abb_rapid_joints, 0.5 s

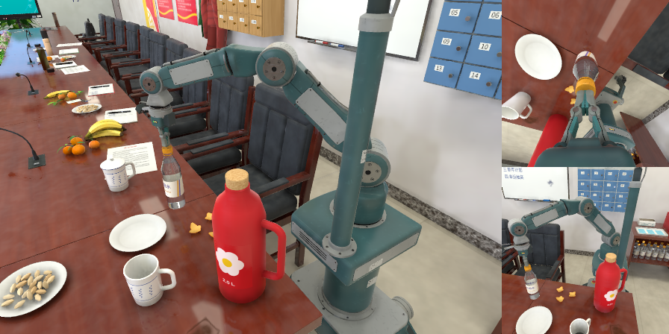R joints -45 39 66 0 74 -165, 452 441 248, 0 1 -100, 51 -86 -1, 0. Base. Camera -476 666 694, 74 -43 -51, -51 -86 -2
MoveAbsJ [-45.4,39.0,66.1,0.3,74.3,-165.2], vmax, fine, tool0;
g_MoveTo 0.0;
Set_base [0.0,0.0,0.0];

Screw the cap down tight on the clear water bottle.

MoveAbsJ [-45.5,39.7,67.3,0.2,72.8,-159.9], vmax, fine, tool0;
g_MoveTo 0.5;
Set_base [-0.2,0.0,0.0];
